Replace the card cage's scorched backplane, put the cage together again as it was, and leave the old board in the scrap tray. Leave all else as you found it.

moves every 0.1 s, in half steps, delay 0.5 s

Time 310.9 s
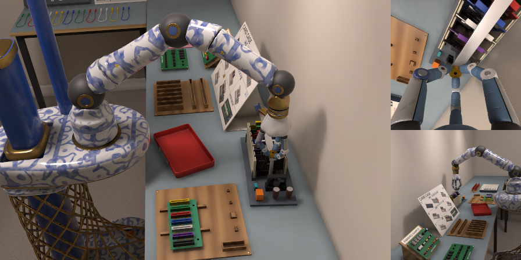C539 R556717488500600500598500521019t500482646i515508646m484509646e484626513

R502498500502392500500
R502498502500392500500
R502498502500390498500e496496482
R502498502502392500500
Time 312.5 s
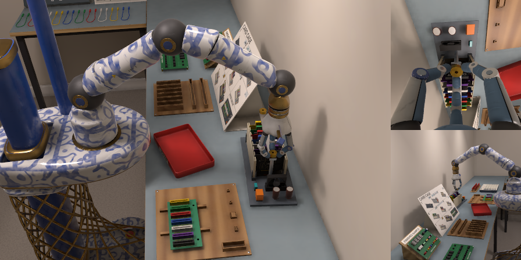C539 R556717488500600500416500554025t500480646i519510647m484510646e482624499

R498500500500608502500
R498500498500610500500e505502531
R500500498500610500500
R500500500500610500500
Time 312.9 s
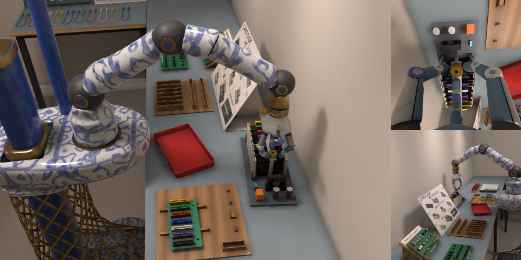C539 R556717488500600500422500562035t500474646i523512646m478513646e482624500

R500500500498610500500
R500500500498608500500
R500500500500608500500
R500500498500610500500
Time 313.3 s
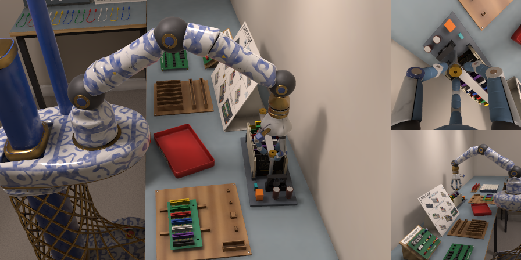C539 R556717488500600500487500599037t500473646i524513646m478513646e483624506

R498498498500610500500
R500498500500610500500e505510529
R500500500500610500500
R500502500500610500500
